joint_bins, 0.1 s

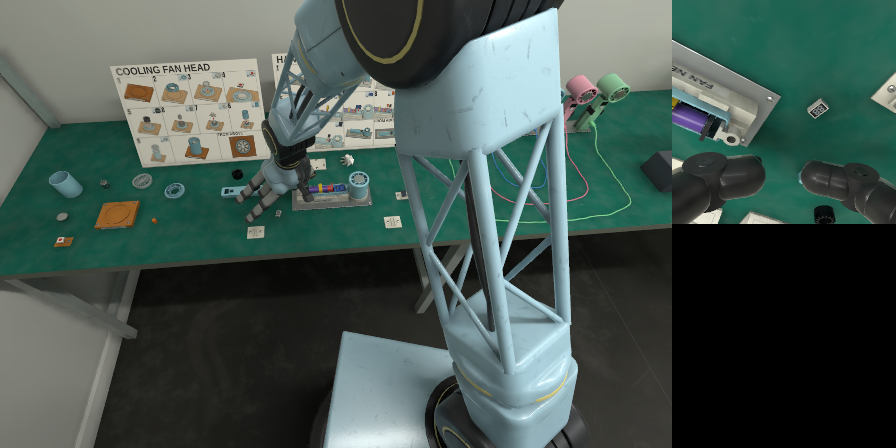R joints -44 29 0 116 -1 18 -90, 545 453 98, 22 20 -95, -69 73 -1, 23, tips 0 -24 158, 30 125 157, 0 21 160, -30 123 159. Torso joints 457. Camera 10 216 796, 54 10 -83, 18 -98 0

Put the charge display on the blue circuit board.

128 130 130 125 122 133 121 38 128 128 128 128 128 128 128 128 128 128 128 128 128
